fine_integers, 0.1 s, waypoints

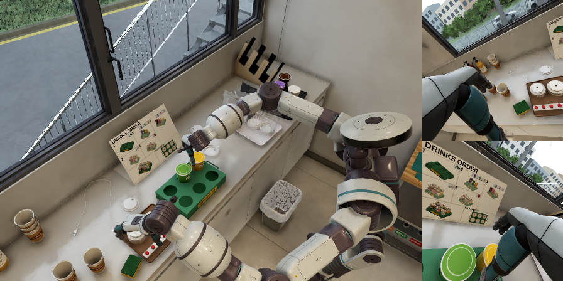R 867 -92 217, 0 -7 -100, 59 -81 6, 116, tips 21 -11 153, 30 126 154, 6 126 155. L 841 539 420, 0 0 -100, -100 0 0, 119, tips 22 14 152, 30 -130 154, 6 -130 154. Base. Camera 431 1090 1579, 18 -68 -71, -96 -27 1
86673,-9171,21690,29252,9516,-273,11644,2124,-1090,15271,3004,12621,15449,562,12568,15474,84108,53923,42037,22150,-22204,-3,11900,2151,1364,15191,2991,-12959,15360,582,-13012,15448,0,0,0

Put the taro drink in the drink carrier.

84696,-15003,23660,29415,9396,-80,11598,2134,-1105,15301,2993,12523,15454,567,12524,15469,84062,53834,42069,22217,-22211,2,11900,2151,1364,15191,2991,-12959,15360,582,-13010,15449,25,25,3
